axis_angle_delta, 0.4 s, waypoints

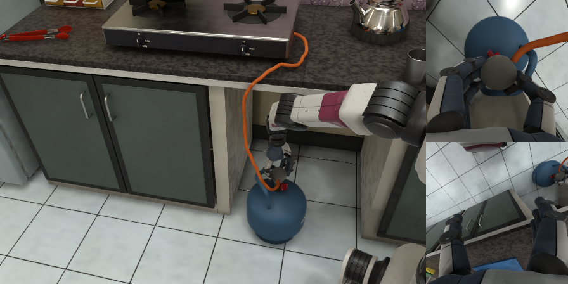R 455 69 932, 0 0 -100, 0 100 0, 126, tips 0 -75 145, 23 74 147, 0 74 147, -23 74 147. L 476 621 348, -5 -12 -99, -91 40 0, 56, tips 0 40 145, 23 -28 147, 0 -34 146, -23 -24 146. Camera -555 130 1527, 59 46 -66, 58 -81 -6

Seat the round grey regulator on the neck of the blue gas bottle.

right position: 0.0 0.0 0.0; rotation: -0.77 0.06 0.63 0.2
left position: -0.1 -0.1 -1.0; rotation: -0.98 0.03 -0.20 0.7; gripper: 4.2; thumb: 0.0 -3.0 -0.7; index: 0.0 1.8 -0.6; middle: 0.0 1.7 -0.4; ring: 0.0 1.5 -0.4
